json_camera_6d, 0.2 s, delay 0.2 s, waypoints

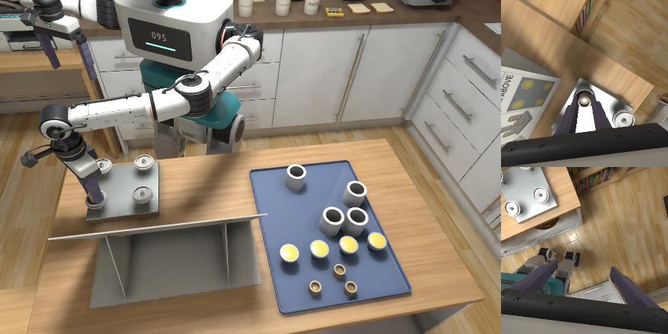R -555 -307 1040, -4 66 75, -93 -29 20, 128. L -427 74 904, -4 66 75, -75 -52 41, 28. Base. Camera 837, 5 -66 -75
{"right": {"position": [-0.555, -0.307, 1.040], "rotation": [-0.354, 0.692, -0.629, -0.934, -0.294, 0.202], "gripper": 0.128}, "left": {"position": [-0.427, 0.074, 0.904], "rotation": [-0.658, 0.548, -0.516, -0.752, -0.517, 0.410], "gripper": 0.028}, "base": [0.000, 0.000, 0.000]}

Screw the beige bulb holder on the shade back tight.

{"right": {"position": [-0.556, -0.306, 1.040], "rotation": [-0.354, 0.693, -0.628, -0.934, -0.294, 0.203], "gripper": 0.128}, "left": {"position": [-0.428, 0.076, 0.905], "rotation": [-0.999, -0.053, -0.009, 0.033, -0.750, 0.661], "gripper": 0.018}, "base": [0.000, 0.000, 0.000]}
